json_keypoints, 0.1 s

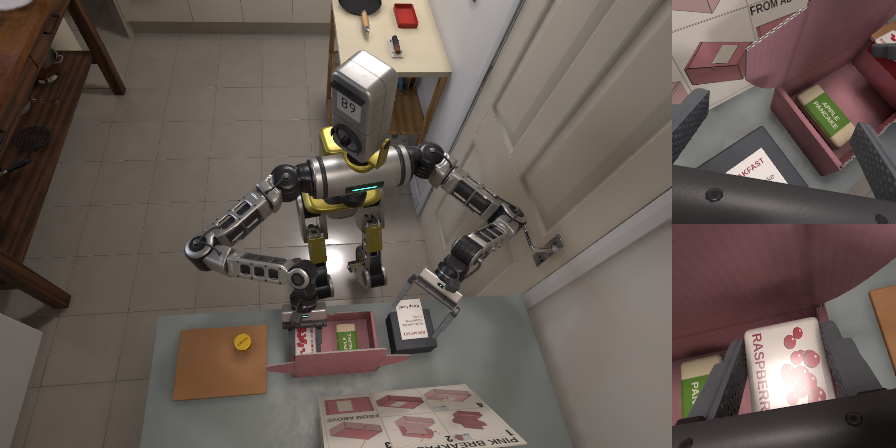R 501 -259 977, 70 -11 -71, -16 -99 -1, 55. L 510 22 1071, 47 -64 -61, -81 -59 0, 110. Base. Camera 724 -302 2018, -47 18 -86, 24 97 6
{"right": {"points": [417.9, -245.8, 1061.8, 507.5, -222.1, 976.7, 495.2, -296.4, 976.3]}, "left": {"points": [454.2, 99.2, 1143.2, 457.5, -16.2, 1070.5, 562.8, 59.9, 1070.6]}, "base": [0.0, 0.0, 0.000]}

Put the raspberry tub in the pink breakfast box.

{"right": {"points": [437.3, -220.9, 1058.9, 526.0, -201.6, 973.8, 515.5, -266.5, 973.5]}, "left": {"points": [454.4, 99.3, 1143.1, 457.7, -16.2, 1070.4, 563.1, 59.9, 1070.5]}}
